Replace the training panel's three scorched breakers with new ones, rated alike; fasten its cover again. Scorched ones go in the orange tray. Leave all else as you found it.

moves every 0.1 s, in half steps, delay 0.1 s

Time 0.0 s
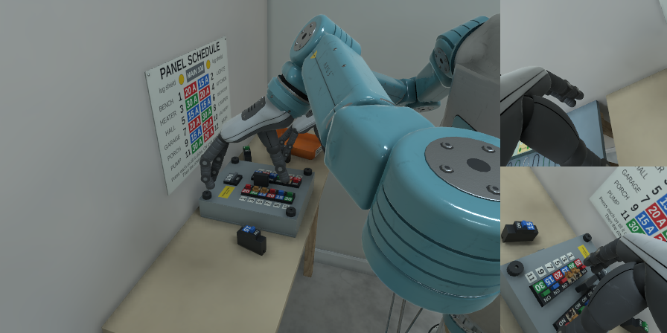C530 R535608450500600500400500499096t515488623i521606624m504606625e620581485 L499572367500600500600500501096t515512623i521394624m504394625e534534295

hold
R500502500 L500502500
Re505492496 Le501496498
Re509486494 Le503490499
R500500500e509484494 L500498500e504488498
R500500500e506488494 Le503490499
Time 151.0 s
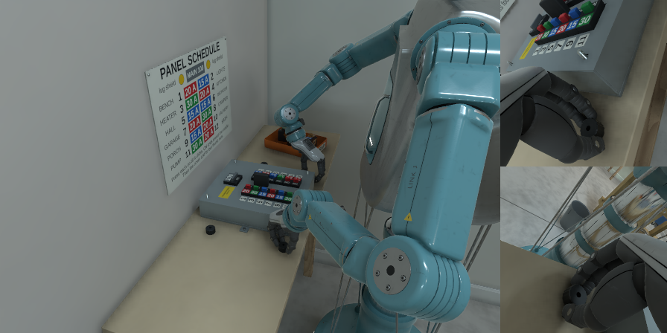C530 R549654494500600500572500430021t516527625i524563626m506562626e580571541 L519654413500600500556500417021t515472625i525437626m507436626e553585326

Rt500506498i499497499m500497498 Lt501490497i499505498m499503498
R500500500t501512497i499495498m500495497 Lt501484496i499507498m499504498
Rt501515495i499493497m500493497 Lt501484496i499507498m500506498
R500490500t501514496 L500490500i499508498
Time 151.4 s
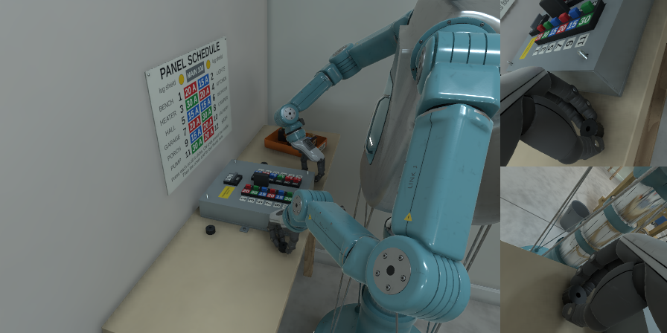C530 R549654494500600500572500430019t516528624i524562626m506561625e580571541 L519654413500600500556500417019t515471624i524437626m506437625e553586326

R500474500t501514497i499492498 L500474500m500507497
R500452500 L500450500t502486496i498509497
R500428500 L500428500e479472482
R497414497499496498500 L501414502500496500500e475472486
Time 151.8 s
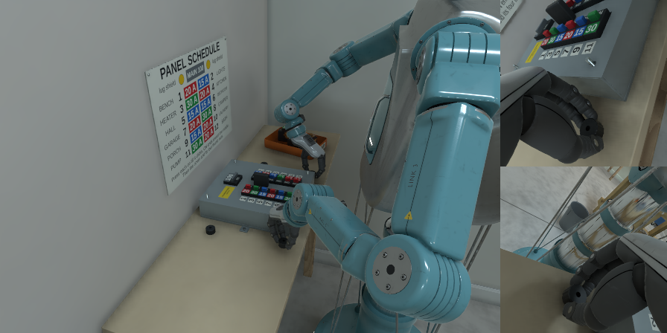C530 R549646494499600500572501430018t516528624i524562626m507561625e581566545 L519646413500600500556500417018t515471624i524438626m506437625e550582324

R497410493499494498500 L503410507500494500500
R494428483500486500500 L508428521500486500500
R488460468500474500500e461484480 L513462534500476500500
R482486458499468498500e446496463 L514486544500468500500
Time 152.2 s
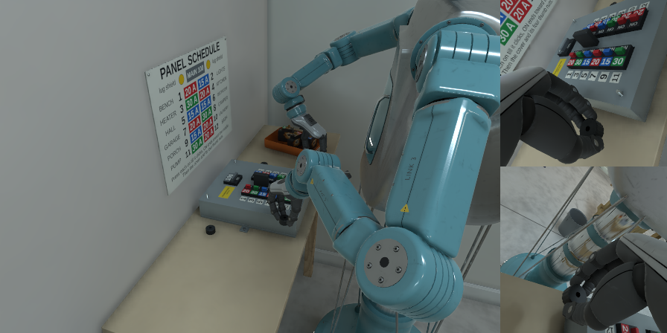C530 R548630492499600500577501436018t516528624i524562626m507561625e577560545 L520630416500600500562500422018t515471624i524438626m506437625e548584326

R480496456499466498500 L515496546500464500500
R482502458500466500500 L515502546500466500500
R485506461500470500500 L515506541500470500500
R489514470500476500500 L512512532500476500500
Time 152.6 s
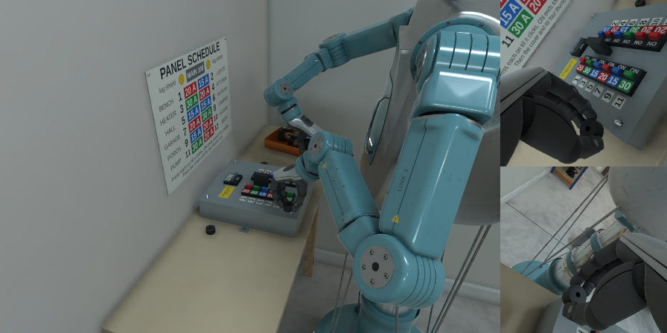C530 R544629483500600500590500457018t516528624i524562626m507561625e566562536 L523629426500600500579500439018t515471624i524438626m506437625e554597341

R493520481500486500500 L507522519500486500500
R497520491500494500500 L503520507500494500500
L503510503
R500502500
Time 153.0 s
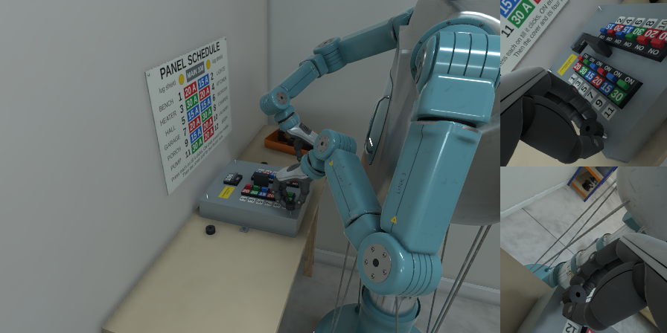C530 R543633479500600500594500466018t516528624i524562626m507561625e564564531 L525633429500600500585500447018t515471624i524438626m506437625e557600345

L500500500
hold
hold
R500510500 L500510500
R500518500 L500518500
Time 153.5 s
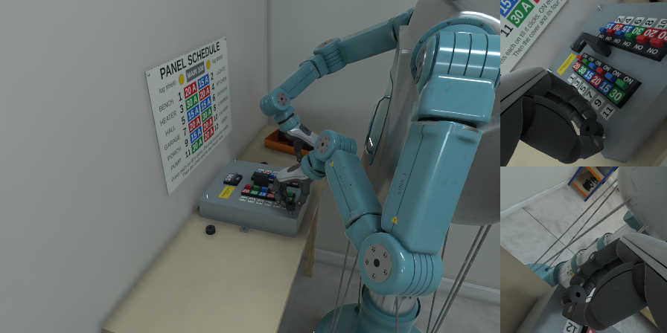C530 R543633479500600500594500466018t516528624i524562626m507561625e564564531 L525633429500600500585500447018t515471624i524438626m506437625e557600345

R502522499 L500522500
R502518499500502500500 L500520500500502500500
R500512500500514500500 L500512500500514500500
R498504501500530500500 L500504500500530500500
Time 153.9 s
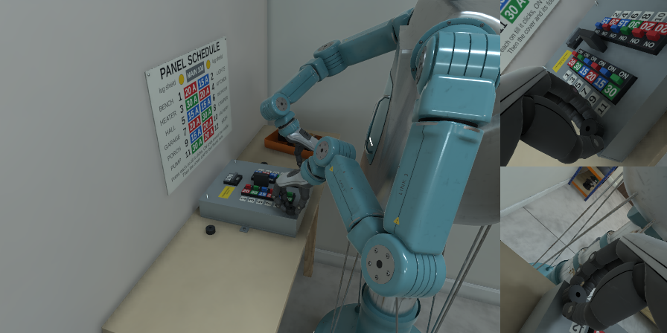C530 R543637479500600500593500464018t515528624i524562626m507561625e565566531 L525637430500600500584500446018t515471624i524438625m506437625e557599344

R499500503500546500500e526500529 L500502500500546500500
R499502503500556500500 L500502500500556500500
R499502503500554500500t503514496m499494498 L498502501500554500500
R499502503500544500500 L497502499500544500500
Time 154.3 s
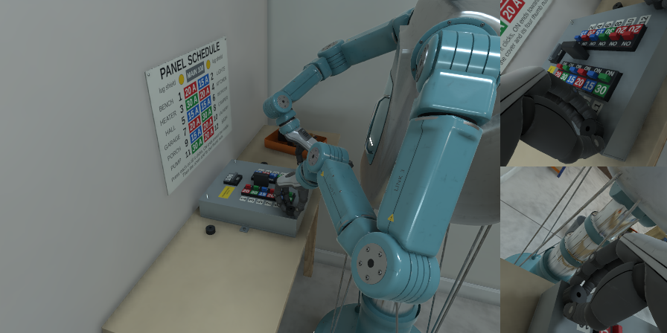C530 R543637479500600500576500435018t515529624i524562626m507561625e571567537 L525637429500600500561500421018t515471624i524438625m506438625e548592337

R499502503500526500500 L497502499500526500500
hold
Lt500485496i499508498m500505499
hold
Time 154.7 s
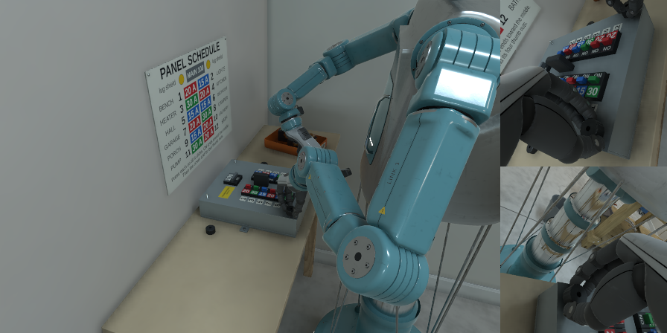C530 R543637479500600500565500424018t515529624i524562626m506562626e574567539 L525637429500600500548500412018t516471624i524438625m506438625e545589336

Rt502510497i499494498m500495498 Lt500489497i499506498m500504499
Rt501504499i500498499m500498499 Lt500496499i499502499m500501499
Rt500499500i500501500m500501500 Lt500501500i500499500m500500499
Rt500499500i500501500m500501500 Lt500501500i500499500m500499500
Rt500498500i500502500m500502500 Lt500502500i500498500m500498500
Rt500498500i500502500m500502500 Lt500502500i500498500m500497500
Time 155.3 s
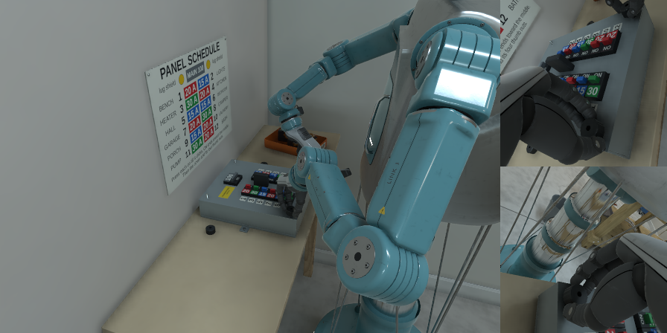C530 R543637479500600500565500424022t515527624i525565626m506564626e574567539 L524637429500600500548500412022t516473625i524436626m507436625e545589336

Rt500494500i500507500m500507500 Lt500505500i500494500m500495500
Rt500496500i499505499m500507499 Lt500503500m500495500
Rt501498500m500504499 Lt499501500
Rm500501500
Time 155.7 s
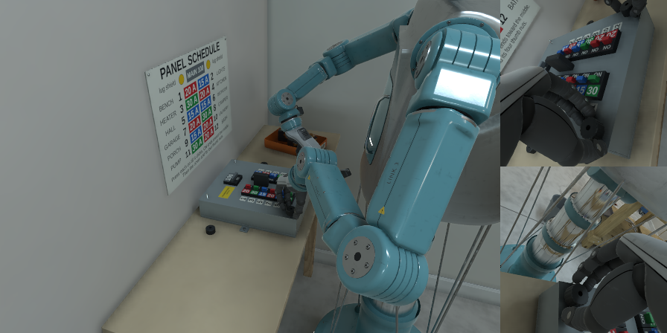C530 R543637479500600500565500424032t515523624i524570625m506571625e574567539 L524637429500600500548500412031t515477625i524430626m507431625e545589336

R500498500 L502498499
R494492507 L506492493500502500500
R486486509 L510486488
R475490496i500500501 L523490498
R466496483 L535498508
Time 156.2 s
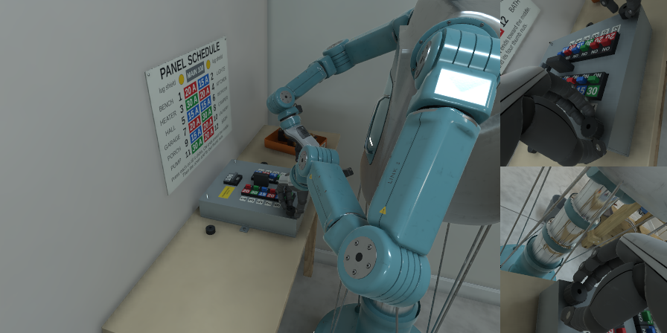C530 R541636480501600500565500424034t515523624i524572625m506571626e572566538 L526635428499600500547500412032t515476625i524429626m507429625e546589334

R459498492i499496500 L542502499e514504497
R462500512i499494499 L535502480m500504499
R473502529i499492499 L523502464499500498500m500505499
R486502542i500492499 L506502457m499507499
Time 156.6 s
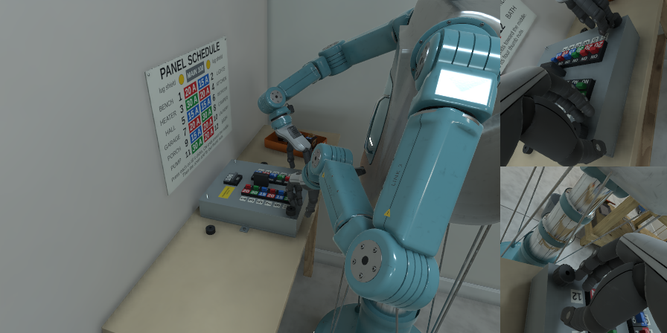C530 R533635480501600500565499424034t515523624i523574626m506571625e569566535 L534635427500600500547500412033t515476625i524429626m507426626e549588331

R505502543i500494499e515488522 L484502461
R521500535i501499499 L467504469m499503499
R530500529i500502500 L462502478m500499500
R536502523 L460500485
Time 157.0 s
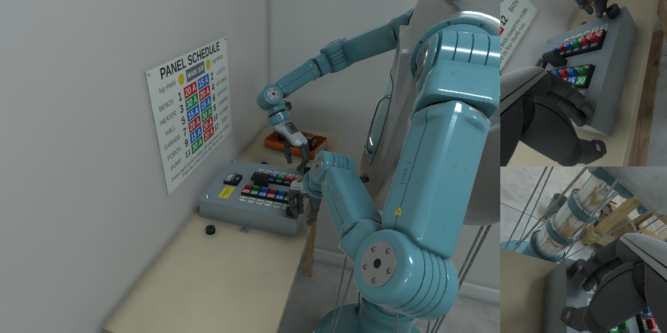C530 R535636488500600500565500424031t515523624i524567625m506571625e573564540 L530636419500600500547500412030t515476625i524429626m506433625e547581325

R539502507i500502501 L462500501m500498501
R539502490500500500500m501501500 L466500519
R533502473 L476500532m500499500
R518502463 L489500540
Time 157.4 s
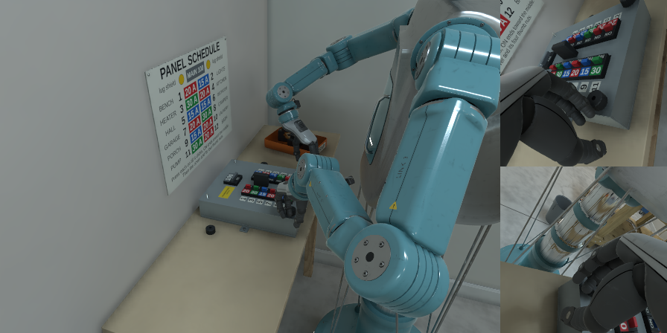C530 R543636489500600500565500424030t515523624i524570626m506566624e578565544 L522636420500600500547500412029t515476625i523434625m506431625e543582328

R495502459m500506502 L514500537i501495501
R472500459 L535500532i501495501
R456500461m499502501 L548502527i501497500
R454500468e462500467 L547502519i500501499
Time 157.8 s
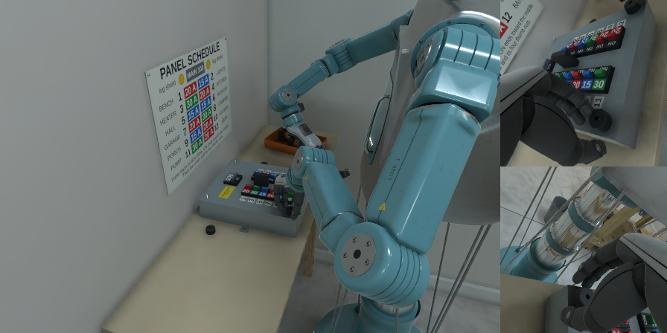C530 R542636481501600500565500424034t515523624i524570626m507574626e573566539 L525636427500600500547500412033t515476625i524427626m506430625e545588334

R456500491m499498500e470494477 L545502500i500502500
R461500515i499495499m500497499 L539502479i500502500
R471500532 L525502463m501505499
R485500540i500492498 L507502457m500507499
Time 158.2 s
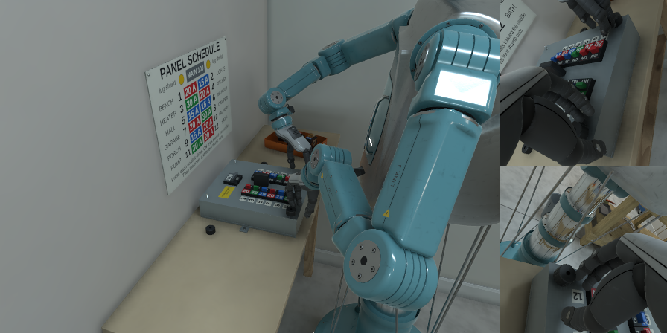C530 R533636480500600500565500424034t515523624i523574626m506571625e568566535 L533636427500600500547500412034t515476625i524429626m507425626e549588331

R505500541 L485502461m499507499
R522500537500500500500 L469502469m499504499
R530502529i500501500 L461502476
R534502524i500502501 L460500485
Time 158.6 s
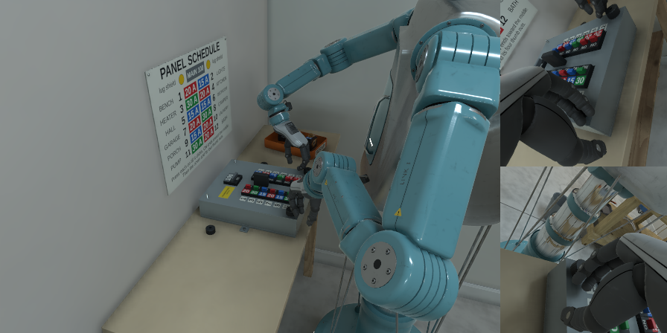C530 R535636488500600500565500424031t515523624i524567624m507570625e573565540 L530636419500600500547500412030t515476625i524430626m507433625e547582325

R537500508i500502501 L462500501m500498501
R539500490 L466500517m500497501
R531502474i500501500m500503501 L475500531
R518502463 L489500540
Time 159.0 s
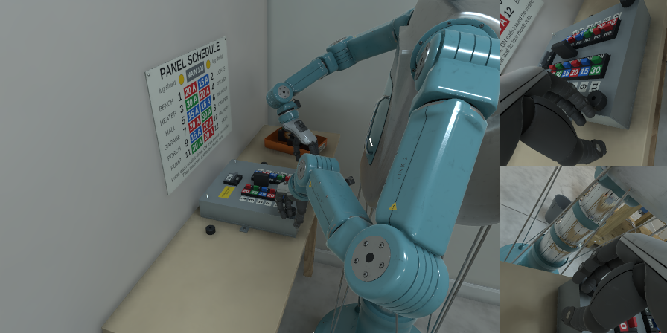C530 R543636489500600500565500424030t515523624i524569625m507567624e578565544 L522636420500600500547500412029t515476625i524434625m507431625e543582328

R495500459m499505502 L515500539i500495501
R470500460m499506502e465502470 L535500532i501494501
R457500465m499502501 L550502524
R455500472m499498500 L549502518
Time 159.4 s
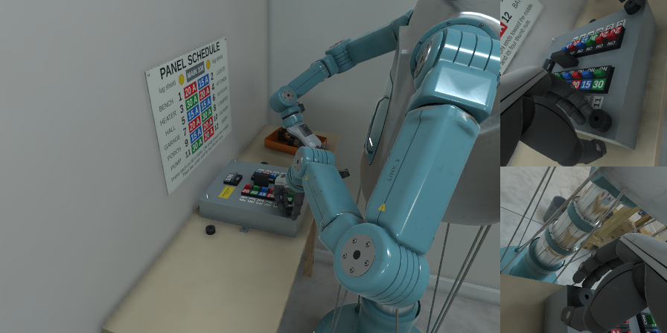C530 R541636481500600500565500424034t515523624i524571625m506574626e573566539 L525636427500600500547500412033t515476625i524427626m506430626e545588334

R456500491m500497499 L546502502i500502500
R458500513i499495499 L537502480i500502500m500504499
R469498531i499494499 L522500462i500502500
R484498542i500492499m500499500 L507500457m500506498
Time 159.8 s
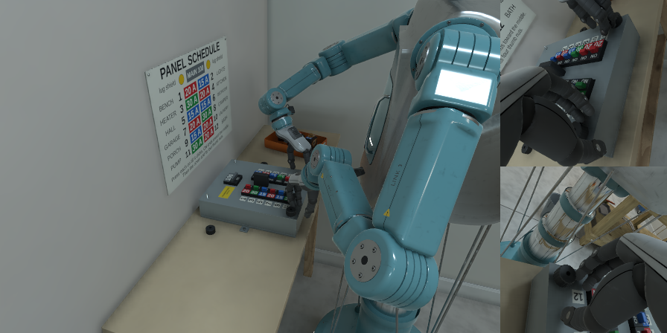C530 R533636480500600499565499424034t515523624i524574626m506571625e569566535 L533636427500600500547500412034t515476625i524429626m507426626e549588331

R505500543 L485502461m499506498
R522502537 L469502469m499504499
R528500530i500501500 L464502477
R532500522i500502501 L462500484m500499500
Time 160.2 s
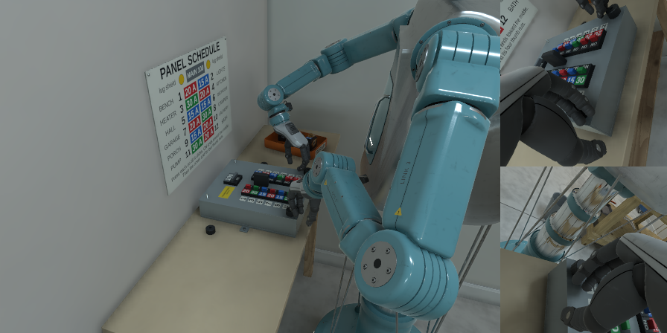C530 R535636488500600500565500424031t515523624i524567625m506570625e574565540 L530636419500600500547500412030t515476625i524430626m506433624e547582325

R539500507e524492523 L461500499m500498501e477488502
R539502490i500502500 L466500517m500497501e477504517
R531502474i500501500 L476500532e481520530
R518502463m501505501 L491500540e488528536
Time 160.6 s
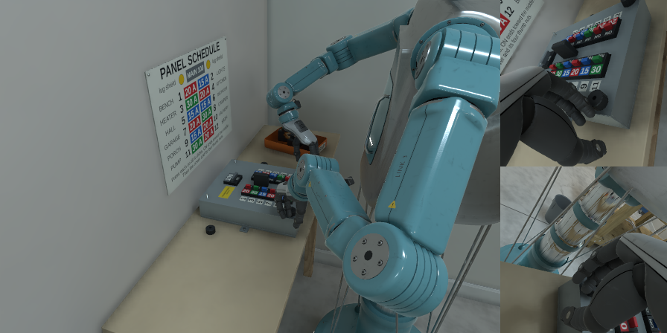C530 R543636489500600500564500424029t515523624i524570625m506565624e578564544 L522636420500600500547500412029t515476625i524434625m506431625e543582328

R495502459m501508502 L515500539i500495500
R476502458m500510503 L531502531i500495500
R475504462m499507502 L525506523i501497500
R495508476m498500500 L506508517
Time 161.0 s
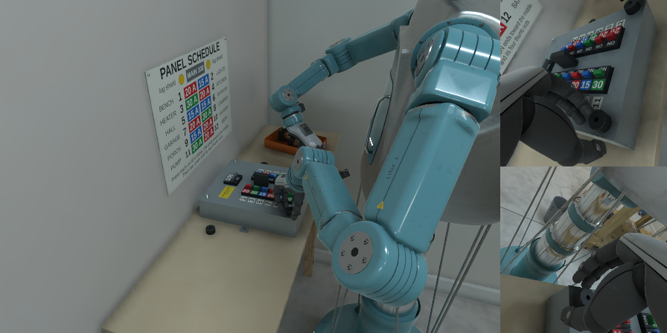C530 R542636481500600500565500424034t515523624i524570626m508575626e574566540 L525636428500600500547500412033t515476625i523427625m506430625e543587334

R507508489m499497500 L499506513i500502500
Rm500496499
R500500500 Li500502500
hold
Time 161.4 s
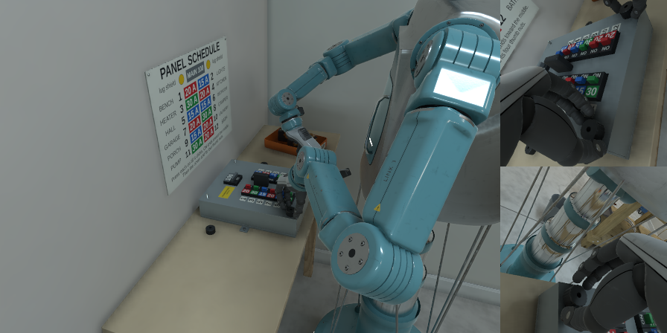C530 R543637479500600500565500424033t515523624i524570626m507571626e574567539 L525637430500600500547500412032t515476625i524429625m506430625e543588335

Rm500499500
L500500500
hold
R499500503
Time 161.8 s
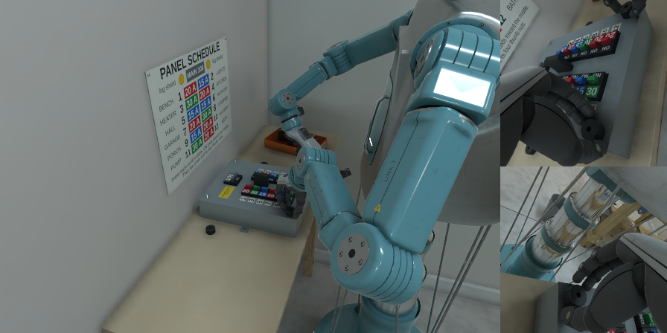C530 R543637479500600500565500424032t515523624i524570626m507570625e574567539 L525637430500600500547500412031t515476625i524430625m506430625e543588335

hold
hold
hold
R494498507 L504490492
R486496509 L510482486
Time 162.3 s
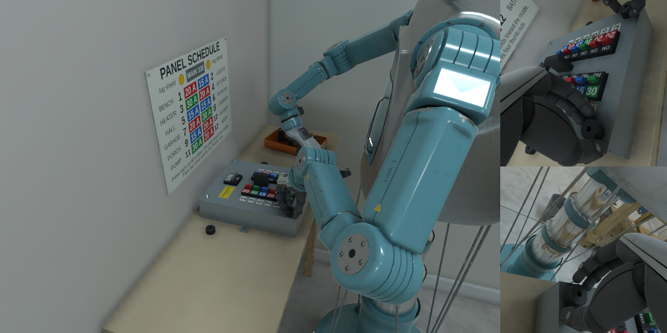C530 R542637480500600500565500424032t515523624i524570626m507570625e574567540 L525637429500600500547500412031t515476625i524430625m506430625e543588335

R475496496 L525488497
R466498483 L538496509
R459498492i499496499 L540500500
R460500513i499494499 L533504479
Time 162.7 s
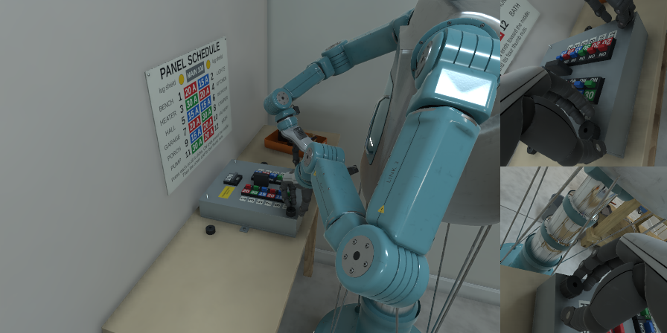C530 R537637478500600500565499424034t515523624i525575626m507570625e570567536 L530635429500600500547500412032t515476625i524430625m506429626e546589334

R471500530i499492498 L519502465
R486500542i500491498 L506502457m500505499
R505500543 L485502461m500505499
R521500535i500499500e521488527 L471502468
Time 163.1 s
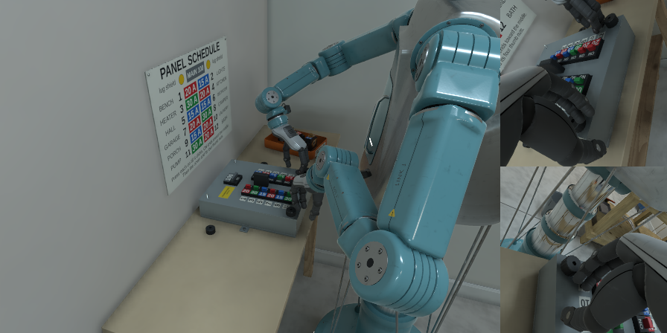C530 R532637485500600500564500424031t515523624i524568624m507570625e571566537 L534635422500600500547500412031t515476625i524430625m507430625e548584327

R533500531i500502501 L461500476m499500500
R538500527i500503501 L457500482m500499500
R547502510 L453500500
R547502489 L455500521
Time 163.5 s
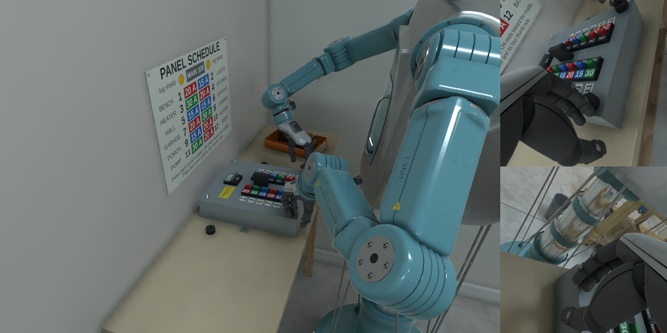C530 R539637491500600500565500424031t515523624i524569625m506569625e577564543 L525635417500600500547500412031t515476625i524430625m506431625e544579324

R536500470 L470500539
R520500456 L490500547
R498500454 L513500542
R480500463 L527502533
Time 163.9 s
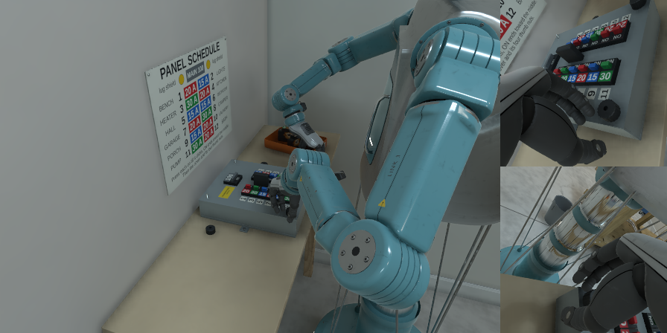C530 R546637484500600500565500424032t515523624i524570625m507570625e577566542 L520635426500600500547500412031t515476625i524430625m507430625e541585333

R480502475 L525508521
R489504487500498500500 L515516512500496500500
R496504495500480500500 L506512504500480500500
R499502498500460500500 L501504502500462500500
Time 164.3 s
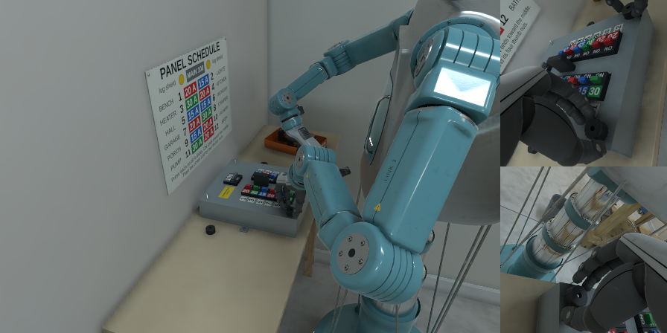C530 R543637479500600500566500425032t515523624i524570625m507570625e573567538 L525637429500600500550500413031t515476625i524430625m507430625e545589336

R499500498500438500500e456490463 L500500500500444500500
R500500500500422500500 L500500500501432502500
R500500500500414500500 L500500500501428502500e557548551
R500500500500412500500 L500500500500428500500
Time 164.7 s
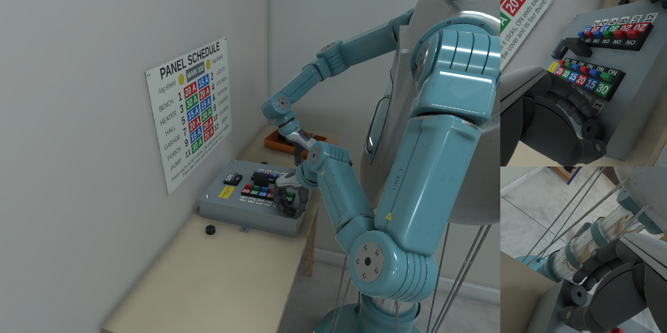C530 R542638479500600500594500465032t515523624i524570625m507570625e564566529 L525637430500600500581500441031t515476625i524430625m507430625e556599344

R498498501501412502500 L500500500500434500500
R500500500501414502500e465484458 L500500500498446501500
R502500499502424499500 L502502499498470501500
R499500498502438499500
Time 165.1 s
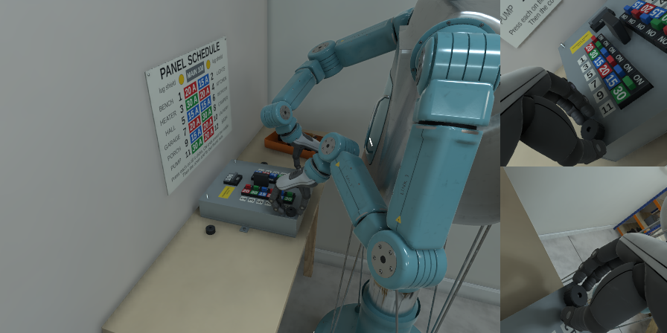C530 R543638479500600500596500528032t515523624i524570625m507570625e556563520 L525637430500600500598500481031t515476625i524430625m507430625e564605355

R499500498500462500500
L498500501500500500500
hold
hold
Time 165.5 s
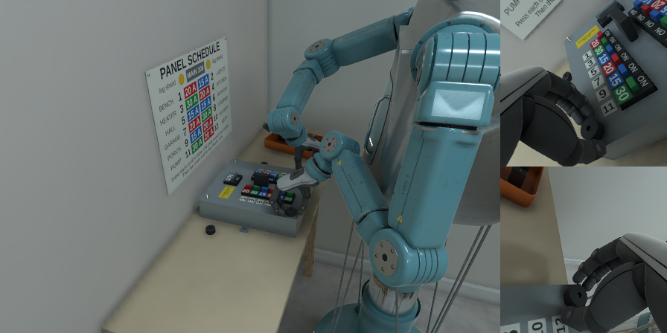C530 R543638479500600500587500549032t515523624i524570625m507570625e555562519 L525638429500600500599500483031t515476625i524430625m507430625e564605355

hold
hold
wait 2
R501500497
hold
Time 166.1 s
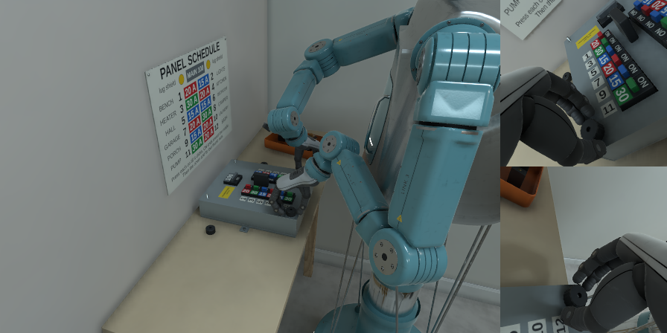C530 R543638479500600500587500549032t515523624i524570625m507570625e555562519 L524638429500600500599500483031t515476625i524430625m507430625e564605355

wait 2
Rt500504500i500495500m500495500 Lt500494500i500505500m500505500
R500500500500504500500 L500500500500504500500
R500500500500510500500t500504500i500495500m500495500 L500500500500510500500t500494500i500505500m500505500
R498502501500520500500t500504500i500495500m500495500 L500500500500520500500t500500499i500505500m500505500
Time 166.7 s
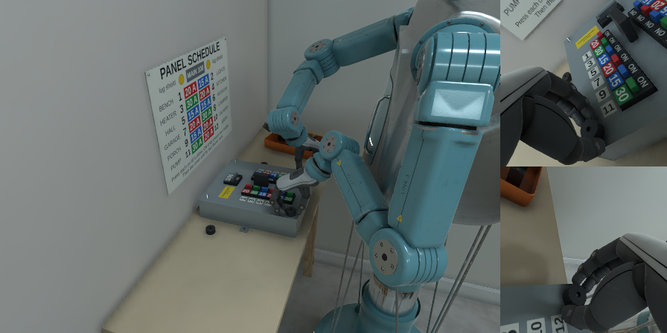C530 R543637479500600500588500547024t515526624i524566625m507566625e555563519 L525638429500600500598500481023t515473625i524434625m507435625e564604354

R498502501500550500500i500499500m500495500 L498500501500554500500i500505500m500505500e456472446
R500500500500584500500t500501500i500501500m500499500 L498500501500590500500i500503500m500499500
R500500500500600500500t501505499i499496499m500497498 L500500500500608500500t501491498i499502499m500501499
R500500500500602500500t502512497i499492498m499494497e542510555 L502500499500612500500t501483497i499505498m499504498
